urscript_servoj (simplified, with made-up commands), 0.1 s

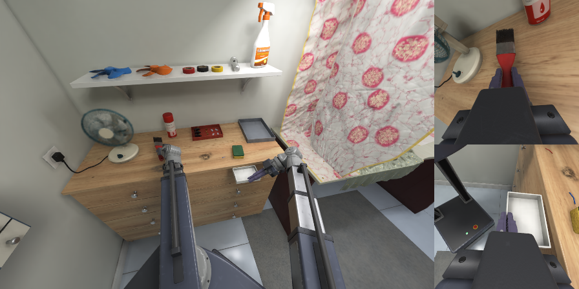R joints -18 105 105 48 -109 -107, 505 152 870, -53 57 -63, 73 68 0, 2. L joints 49 16 16 -35 -41 13, 382 691 891, 20 82 -54, 78 -47 -42, 22. Torso joints 530. Camera 31 48 1490, 64 42 -65, 55 -84 0
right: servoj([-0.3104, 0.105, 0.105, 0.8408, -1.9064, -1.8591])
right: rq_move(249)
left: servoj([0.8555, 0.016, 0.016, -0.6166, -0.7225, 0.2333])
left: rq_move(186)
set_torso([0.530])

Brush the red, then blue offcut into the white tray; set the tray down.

right: servoj([-0.3926, 0.096, 0.096, 0.8427, -1.8690, -1.8147])
right: rq_move(255)
left: servoj([0.9858, 0.007, 0.007, -0.2355, -0.5933, -0.2710])
left: rq_move(252)
